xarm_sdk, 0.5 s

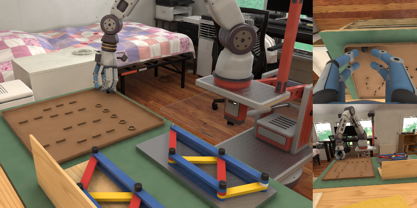R 801 -263 35, 21 0 -98, 0 100 0, 28, tips 18 -21 147, 18 22 147, -18 21 146, -18 -22 147. Base. Camera 1381 802 508, -57 -71 -42, -78 62 1
arm.set_servo_cartesian([801.3, -263.0, 35.0, 179.8, 11.9, 179.7])
arm.set_gripper_position(186)
arm.move_thumb(18.4, -21.4, 146.8)
arm.move_index(18.4, 22.2, 147.0)
arm.move_middle(-18.4, 21.4, 146.5)
arm.move_ring(-18.4, -21.9, 146.7)
base.move(0.0, 0.0, 0.0)

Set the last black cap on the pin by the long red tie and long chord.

arm.set_servo_cartesian([801.0, -262.6, 23.7, 179.8, 11.9, 179.7])
arm.set_gripper_position(185)
arm.move_thumb(18.4, -22.0, 146.9)
arm.move_index(18.4, 22.3, 147.2)
arm.move_middle(-18.4, 21.5, 147.2)
arm.move_ring(-18.4, -22.5, 146.6)
